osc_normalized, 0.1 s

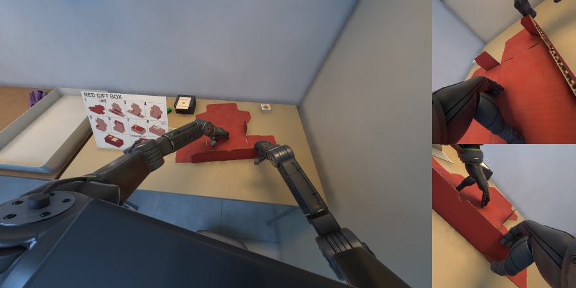R 549 -67 855, 11 5 -99, 91 40 12, 36, tips 13 13 105, 16 60 105, 2 63 104, -11 66 102, -24 68 92. L 611 135 796, 2 1 -100, -76 65 -1, 81, tips 12 10 103, 18 -89 104, 2 -90 105, -11 -90 102, -24 -88 86. Base. Head 16 54. Camera 114 18 1474, 57 16 -81, 28 -96 0

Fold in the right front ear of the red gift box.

[0.000, 0.000, 0.000, 0.000, 0.000, 0.000, -0.07, 0.000, 0.000, 0.000, 0.003, 0.007, 0.003, 0.000, 0.000, 0.000, 0.000, 0.000, 0.000, 0.000, 0.000, 0.000, 0.000, 0.000, 0.000, 0.000, 0.000, 0.000, -1.00, 0.000, 0.000, 0.000, 0.000, 0.000, 0.000, 0.000, 0.000, 0.000, 0.000, 0.000, 0.000, 0.000, 0.000, 0.000, 0.000, 0.000, 0.001, 0.000, 0.000]
